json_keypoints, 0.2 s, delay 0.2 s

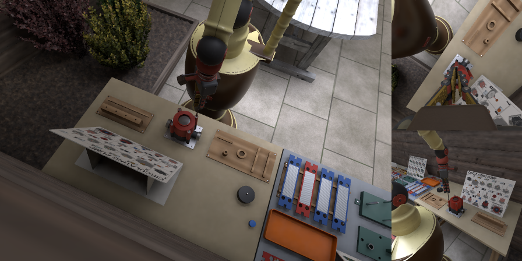R 382 19 1024, 1 -1 -100, 77 64 0, 4. Base. Camera 827 124 1756, -41 -9 -91, -39 92 8
{"arm": {"points": [380.6, 19.6, 1144.4, 372.9, 11.0, 1024.4, 391.3, 26.1, 1024.5]}, "base": [0.0, 0.0, 0.000]}

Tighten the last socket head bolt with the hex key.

{"arm": {"points": [387.5, 20.2, 1140.9, 377.9, 21.7, 1020.9, 397.1, 16.0, 1020.9]}, "base": [0.2, 0.1, 0.000]}
